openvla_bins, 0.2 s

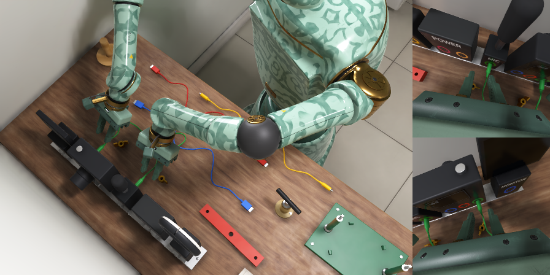R -304 -10 1280, -39 69 60, -68 -66 32, 30. L -161 98 1229, -30 76 58, -82 -52 26, 30. Base. Camera 1268, -4 -39 -92

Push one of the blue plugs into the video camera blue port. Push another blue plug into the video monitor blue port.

134 115 121 130 138 154 79 149 129 116 127 117 104 80 128 128 128
